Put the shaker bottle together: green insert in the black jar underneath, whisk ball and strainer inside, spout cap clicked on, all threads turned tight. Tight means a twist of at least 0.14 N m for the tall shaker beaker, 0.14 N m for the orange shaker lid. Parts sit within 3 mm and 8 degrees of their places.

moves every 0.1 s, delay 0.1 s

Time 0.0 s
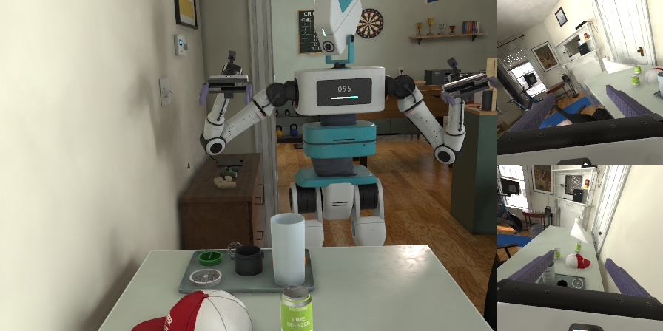C513 R481535607492529405400498507128e462582697 L670538597479507402407528522128e692602693

hold
B502500496
B508500487
B517500474
R499501499 L499501498 B525499460
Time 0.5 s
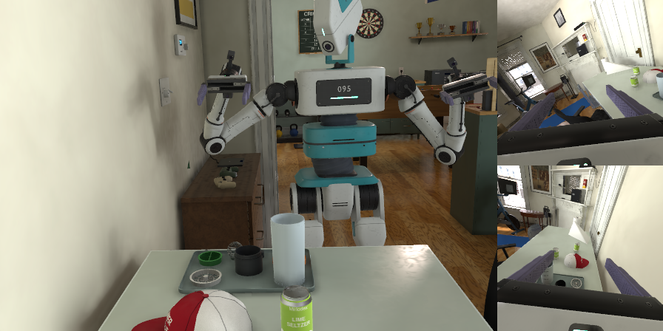C513 R478535608490529405401498510128e462582698 L667538594477507403407528524128e691602690

B532498449
L498500499 B538498440
R499501500 B542498433
B545497428
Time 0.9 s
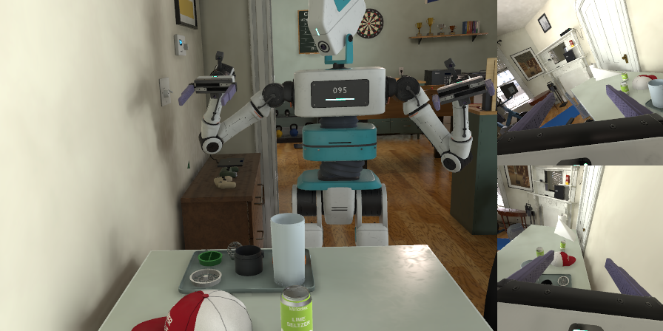C513 R460535613474529408404498526128e460582703 L644538567461507408412528539128e686602662

B546497426
L499500500 B546497426
B544497428
B541497434
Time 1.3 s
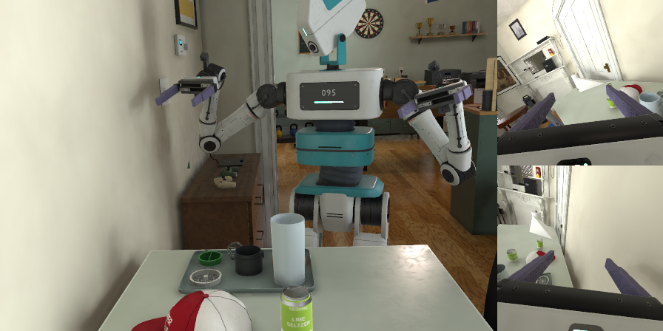C513 R438535623454529416412498547128e458582712 L607538537442507419423528558128e669602621

B536498442
B530498451
B524499462
L501499501 B516500474
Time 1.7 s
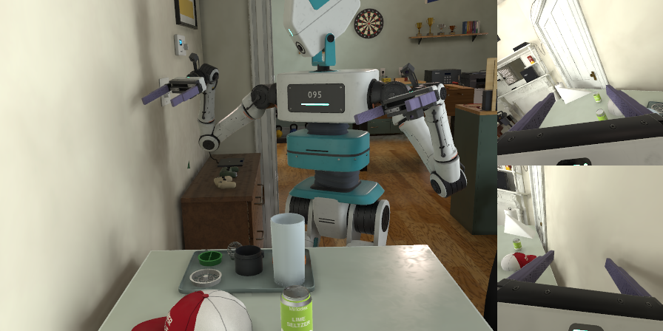C513 R423535635441529425421498561128e458582719 L575538521429507430434528570128e649602591

L502499501 B507500487
R501499499 L503499501
hold
hold
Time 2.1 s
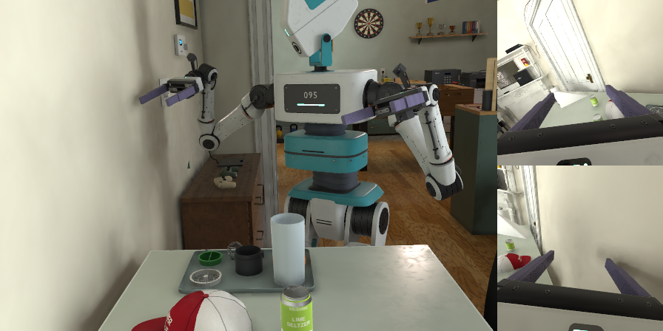C513 R421535637438529427423498564128e458582721 L569538519426507433437528572128e643602584

hold
hold
hold
R496509490503499498500 L492509496510499501500
R492519478507499495494 L483519492521497503497
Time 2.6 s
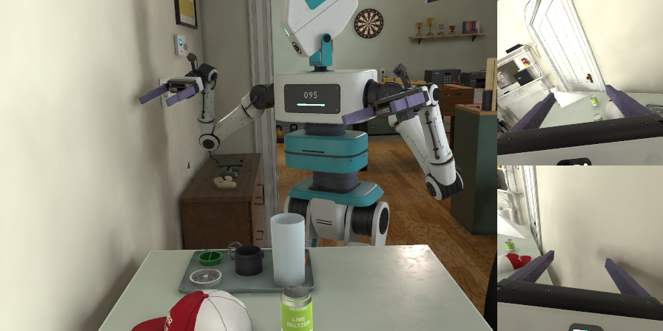C513 R421535637438530427423498564128e458581722 L569538519427508433436527572128e642601583

R490527468509498493500 L473528491532494503500
R494533463510498492491 L467535496540492503494
R504539464510498492500 L468538509541488503500
R515540469510498493497 L472538521538487502500e479477471
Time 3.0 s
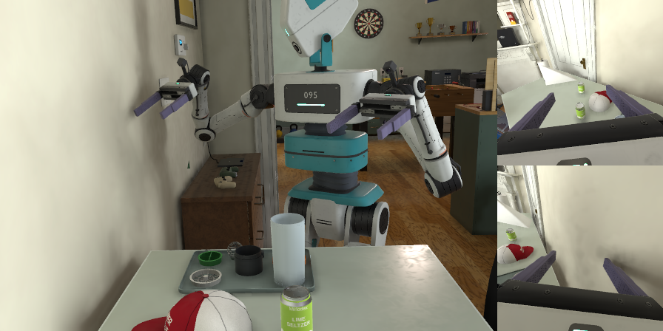C513 R418546624443544430421497562119e452571723 L558550516431534436430492571128e635595571

R519534478508498494500 L480532522530487500500e493475476
R519528484506498495500 L487527517524488499500e495477481
R517526486505498495500e493476497 L488523516522489499500e492481485
R518529486506498494497e492500483 L483527515525485498496e485477482
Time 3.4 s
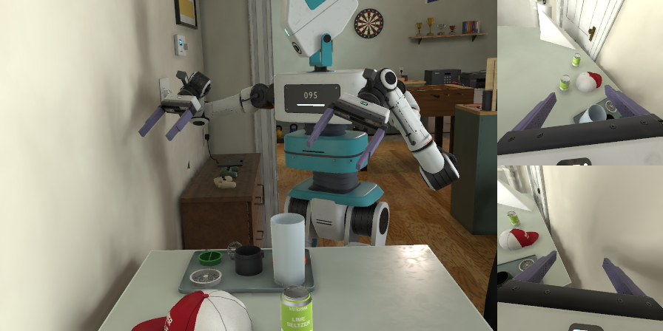C513 R424562614449558436420496560116e447555724 L549564524443561446418463544122e629585560

R523535484508497493500 L476535515532478496500e476472479
R524541479510497492496 L471540514535472494500e466471480
R520543473511497491500 L470541515534468492500e463469483
R518543470510497492497 L470540516532466490496e461469487
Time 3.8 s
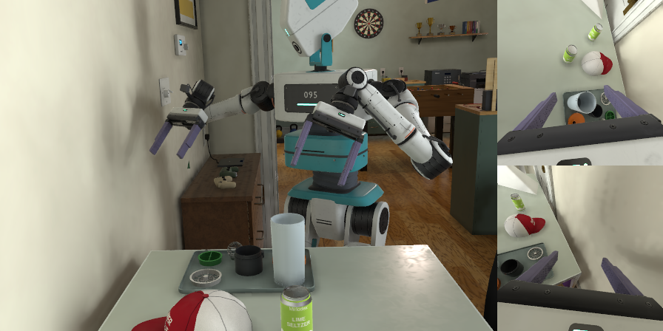C513 R433577607458570442418497557109e444562711 L539578531462585463409458497118e618574552

R518543471509497493500 L471538516528465489500e458472493
R518543472508497494496 L474533514522468489500e461475497
R519543474506498495500 L480525511516475490500e469479500
R522543475504499496497 L485517508510483493500e479484501
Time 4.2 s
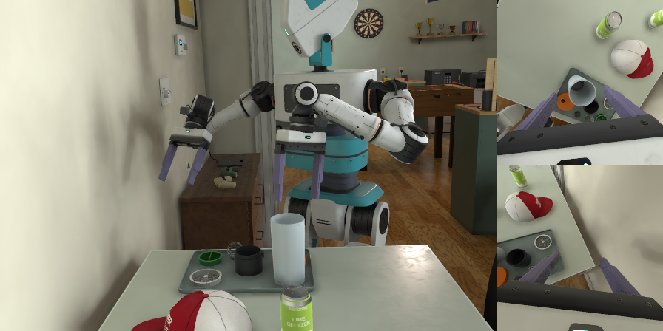C513 R441596594468582452415499553102e445574692 L527595537491599490421487440114e600561548

R523543477503499497500 L490510505506490497500e487491501
R523543478501499498496 L494505503503494499500e493497501
R524542478
R525542480500500500497
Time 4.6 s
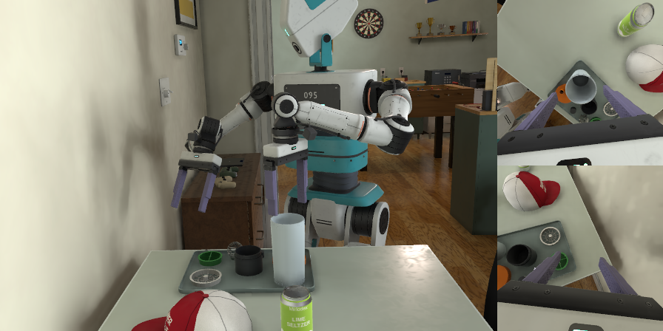C513 R451615583473585456414500552095e451583682 L522600539500600500434500425114e593556549

R524542481
R521537482
R516527487499500500500
R511517492
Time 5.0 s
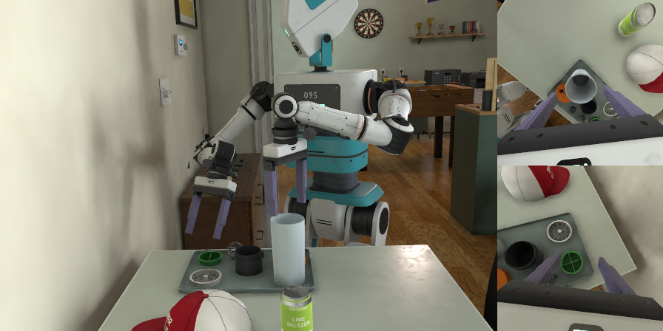C513 R461633575473586456414500552092e459591675 L522600539500600500434500425114e593556549

R506510496
R503505497
hold
hold
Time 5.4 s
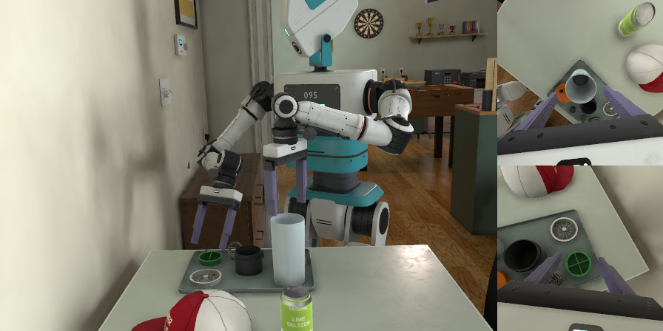C513 R464638572473585455414500552092e461594673 L522600539500600500434500425114e593556549

hold
hold
R499509500
R499517501
R500517501
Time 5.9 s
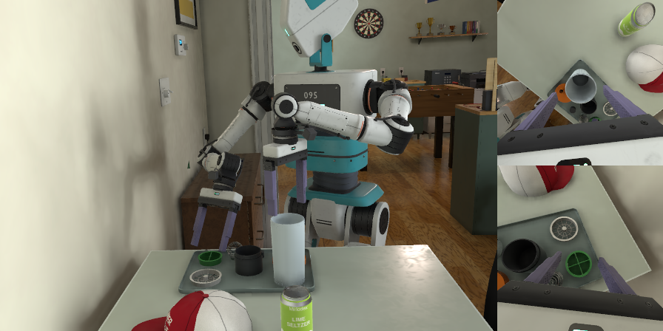C513 R464642572473585455414500552092e462595674 L522600539500600500434500425114e593556549

R500513500
R500509500
R500505500
hold
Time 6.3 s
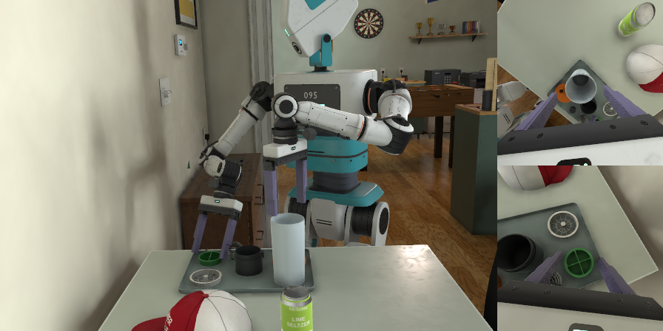C513 R464646572473585455414500552092e463596675 L522600539500600500434500425114e593556549

hold
R500500500
hold
R500500500500500500476
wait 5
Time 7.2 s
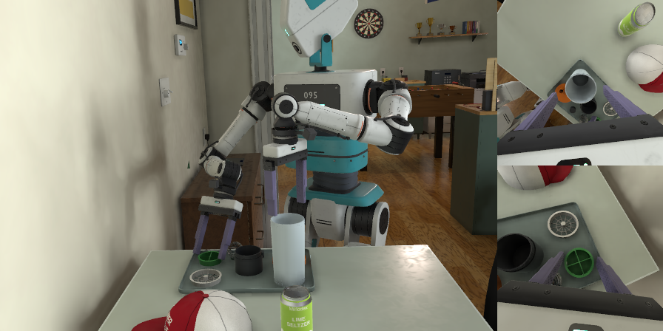C513 R464646572473585455414500552072e463596675 L522600539500600500434500425114e593556549

R500498500
R502487498500498500493
R505474495499496500504
R514464488498489500500
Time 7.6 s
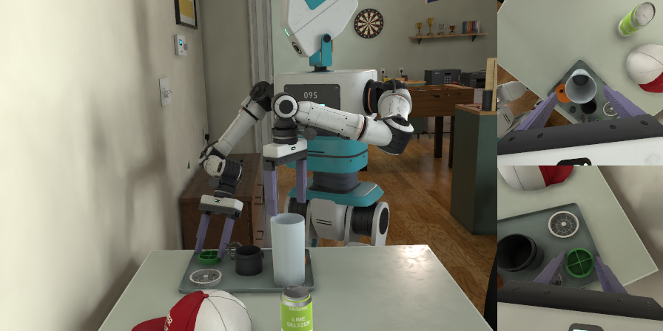C513 R465644572473585455414500551072e462595674 L522600539500600500434500425114e593556549

R524461480498481501500
R534465475497477502500
R542473474495476502500
R546484476494477502500
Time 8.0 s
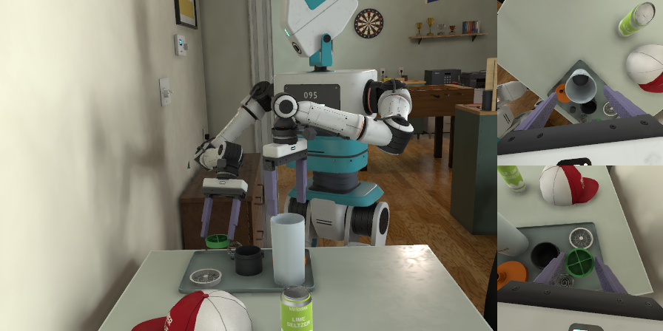C513 R474628564484583447404500528072e460590668 L522600539500600500434500425114e593556549

R545494478494479502500
R533503484495485502500
R519507492497492501500
R508508497498496500500
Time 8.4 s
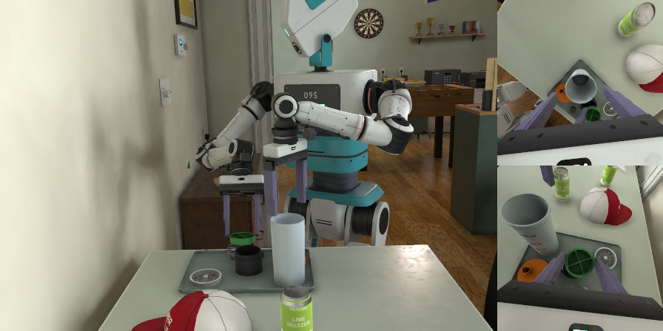C513 R492625555499578438400497499072e462590663 L522600539500600500434500425114e593556549

R502506499
R500504500
hold
hold
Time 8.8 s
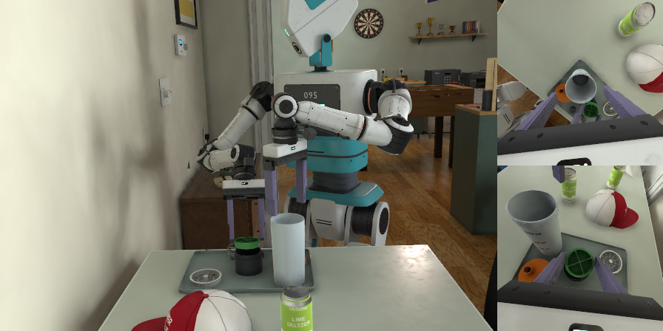C513 R494627554501577436400497495072e463591664 L522600539500600500434500425114e593556549

hold
R500503500
R500507500
R500508500
R500506501
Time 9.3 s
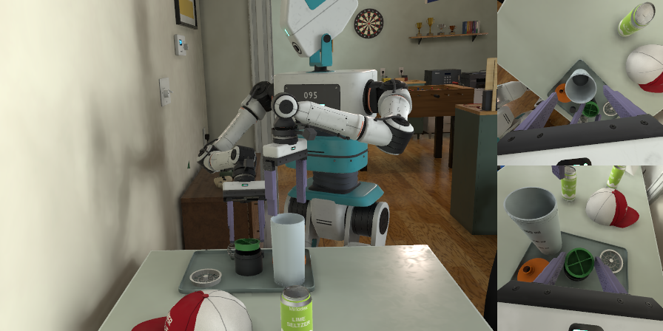C513 R494629554501577437400497495072e463592664 L522600539500600500434500425114e593556549

R500503504
R500501506501501500500
R500501503504501499500
R500502500508500499500
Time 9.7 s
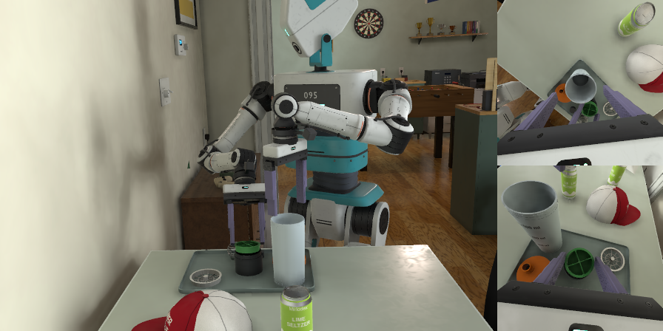C513 R495631556500578437400497496072e463592664 L522600539500600500434500425114e593556549

R500503499509499499500
R500504499509500498500
R500506498
R500507498502500500500
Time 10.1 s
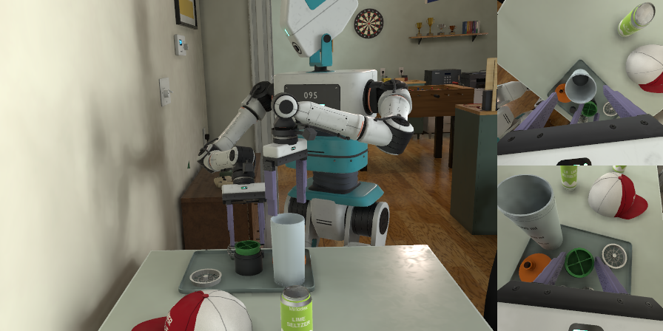C513 R494632556502585447400500495072e464590659 L522600539500600500434500425114e593556549

hold
hold
R500500500
hold
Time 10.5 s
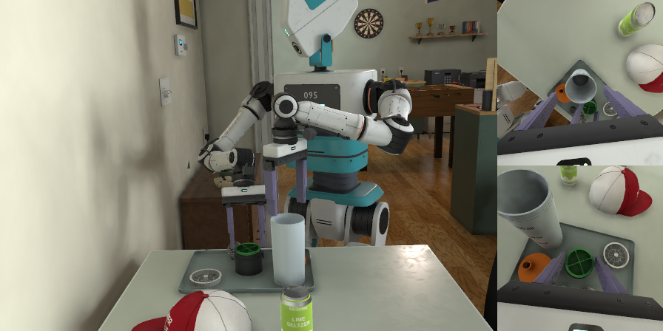C513 R494634555502586448400500495072e464590658 L522600539500600500434500425114e593556549

R500500500499500500511
hold
R500500500500500500500
hold
hold
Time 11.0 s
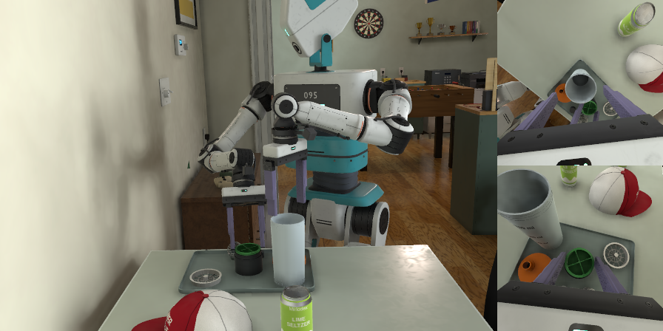C513 R495634555502585448400500495072e464590658 L522600539500600500434500425114e593556549

hold
R500499500499499500506 L500502500
R500496500494496499500 L500512499e503500499
R499494502487493497511 L500524499e506500498
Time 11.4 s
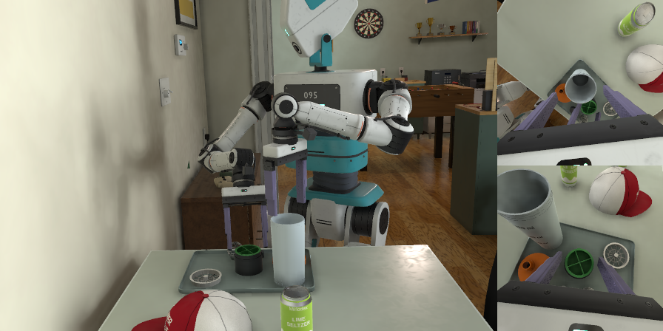C513 R495634555503585447400500495089e464590659 L522600539500600500434500425114e593557549

R499496504479489496500 L499531499e506500498
R500499505475487495504 L499533499e505502499
R500500505478490496500 L499527499500500500500e503507501
R500499504484493498500 L500520500
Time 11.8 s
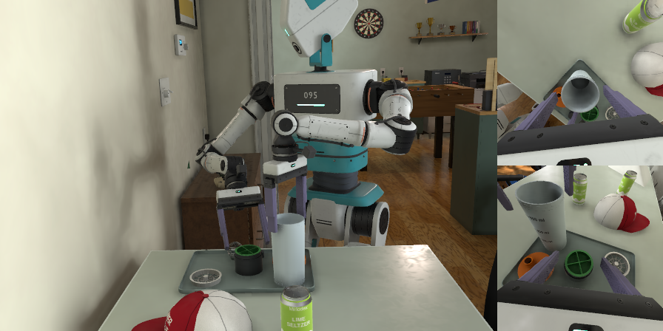C513 R494632556516567428402502480104e460593676 L522613539500600500434500425114e596557548

R500499502490496499500 L500513500
R499500501495498499500 L500507500
R500501501498499499500
R500500500
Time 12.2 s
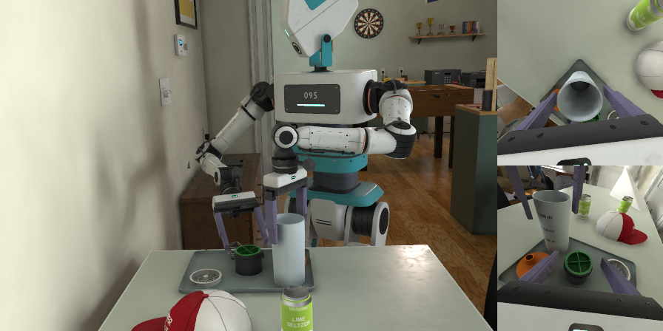C513 R494632558523554419404500473104e458593685 L522619539500600500434500425114e596560549

hold
hold
L500500500500500500463
hold
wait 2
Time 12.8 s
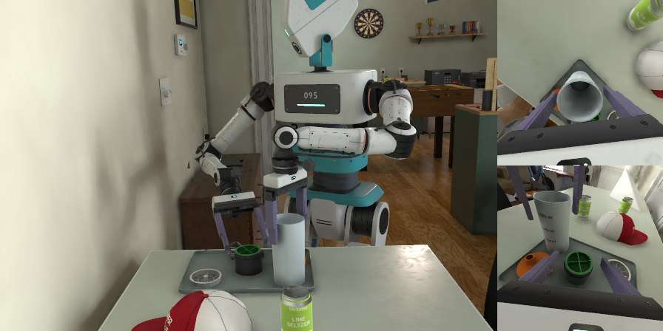C513 R494632558524553419404500472104e458593685 L522619539500600500434500425114e596560549

hold
hold
hold
hold
R501506499 L499493501
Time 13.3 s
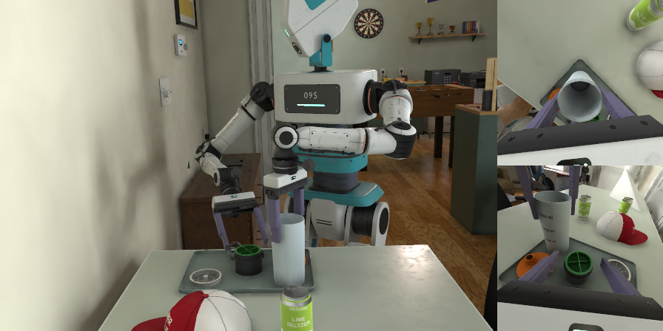C513 R494632558524553419404500472104e458593685 L522619539500600500434500425089e596560549

R502516496 L498481502
R502524494 L492468506500500501500
R502527493 L484460513499500502500
R502525494 L476461521498500503500
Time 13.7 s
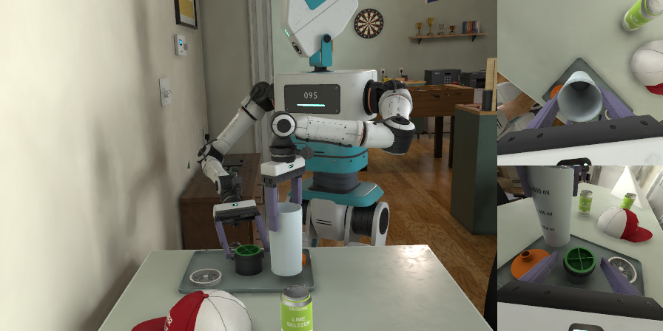C513 R495640556524553419404500472104e460595683 L519609541499600500434499425089e594557548

R501519496 L470469527498500503500
R501512497 L465480529499500503500
R501507498 L463490530499500503500
R500504499500500500462 L469499525498500503500
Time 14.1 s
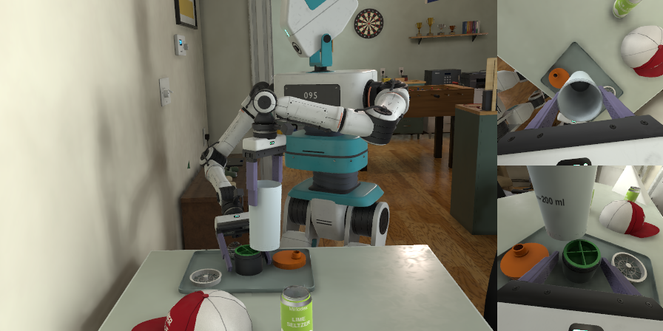C513 R495647554524553419404500472104e463597681 L506598553495600497434495425089e584550551

L480506516
L490509508
L496508503
L499504501
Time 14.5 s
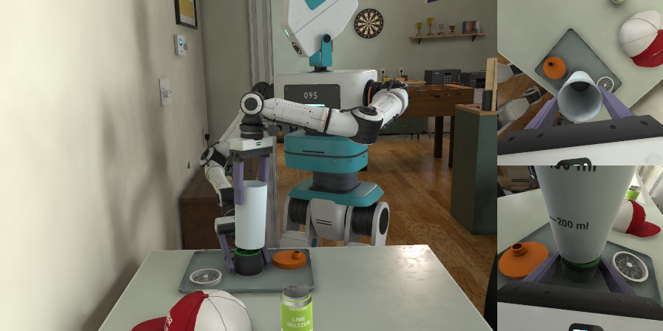C513 R496648554524553419404500472083e463597680 L498600559493600496434492425089e576551555

hold
hold
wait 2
L500504500
L500507500
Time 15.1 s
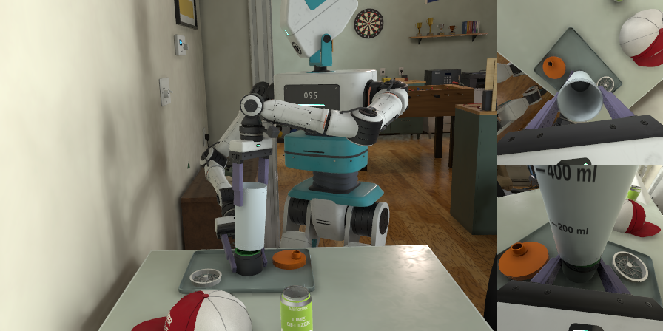C513 R495648554524553419404500472079e463597680 L498601559493600496434492425089e576551555

L500508500
L500506500
L497503499
L494500497
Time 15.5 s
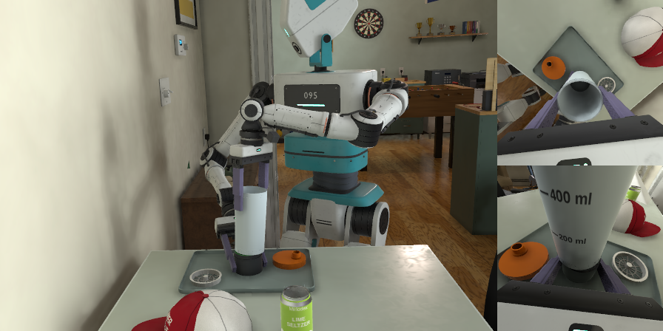C513 R495648554524553419404500472079e463597680 L498604559493600496434492425089e576553555

L493501496500501498500
L494501496501501496500
L493501497501500496500
L494501498501499497500
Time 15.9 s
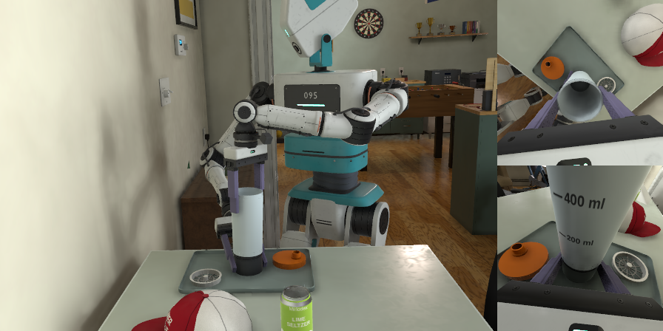C513 R495648553524553419404500472079e463597680 L495605557497600498434497425089e572551558

L498502498
L501502500
hold
hold
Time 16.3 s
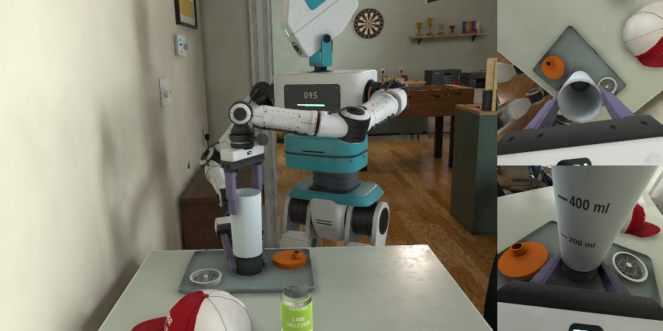C513 R495648553523553419404500472079e463597680 L494605557499600499434499425089e569550560

R500500500500500500500
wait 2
L500501499499523500500
L500501499499546500500
L500501499499554499500
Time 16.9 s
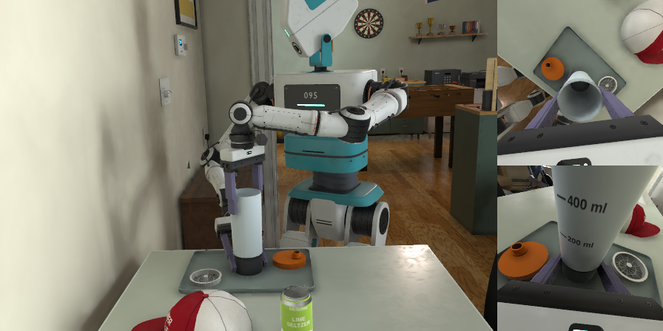C513 R495648553523553419404500472079e463597680 L494605557499600499424499434089e569550560

L500501500499554499500
L500501500499554500500
L500501500500554500500
L500501500500554499500
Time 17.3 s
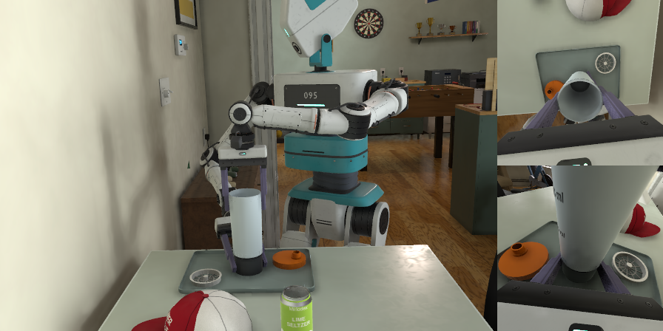C513 R496648554524553419404500472079e463597680 L494605557499600499401499511089e569548559

L500501500499554499500
L500501500499554499500
L500501499499553499500
L500501499499553499500
